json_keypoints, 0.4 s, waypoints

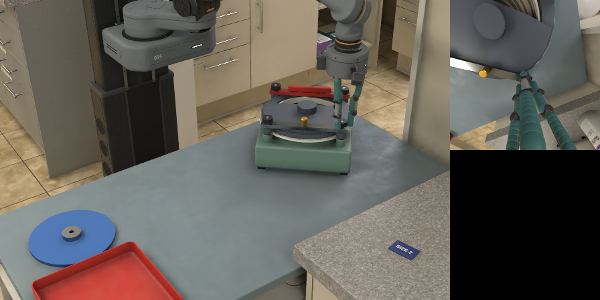R 652 233 150, -1 0 -100, -28 96 0, 26. Base. Camera 1741 -803 993, -72 45 -53, 55 84 -3
{"arm": {"points": [652.3, 233.1, 270.1, 657.9, 210.7, 150.1, 645.1, 254.4, 150.0]}, "base": [0.0, 0.0, 0.000]}

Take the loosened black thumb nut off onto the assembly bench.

{"arm": {"points": [651.4, 234.0, 270.2, 666.5, 219.1, 150.3, 635.6, 247.2, 150.2]}, "base": [0.1, -0.7, 0.000]}
